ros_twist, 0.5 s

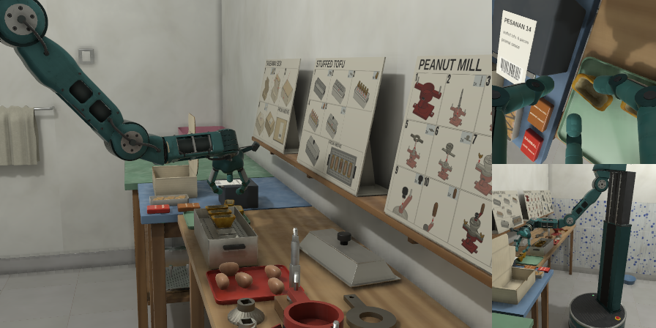R 673 -53 893, 41 33 -85, -66 -54 -53, 49, tips 0 -33 153, 28 16 153, -28 16 152. Base. Camera -483 -1101 1259, 75 64 -19, 65 -76 0

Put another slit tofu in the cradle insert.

twist: {linear: {x: 0.009, y: 0.005, z: -0.065}, angular: {x: 0.00, y: 0.00, z: 0.00}}
gripper: {position: 0.048}
thumb: {thumb_x: 0.000, thumb_y: 0.000, thumb_z: 0.000}
index: {index_x: 0.000, index_y: 0.000, index_z: 0.000}
middle: {middle_x: 0.000, middle_y: 0.000, middle_z: 0.000}
cmd_vel: {linear: {x: 0.000, y: 0.000}, angular: {z: 0.000}}
